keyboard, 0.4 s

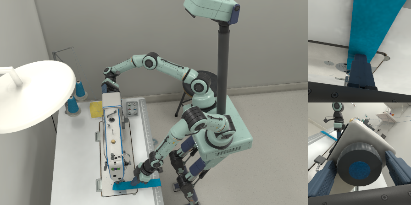R -229 1344 1405, 14 0 -99, -70 -71 -9, 94. L -80 1500 921, -50 86 -7, 13 0 -99, 0. Camera 1520, 1 70 71, 100 -2 0

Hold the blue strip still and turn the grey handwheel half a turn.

R> d1 x40
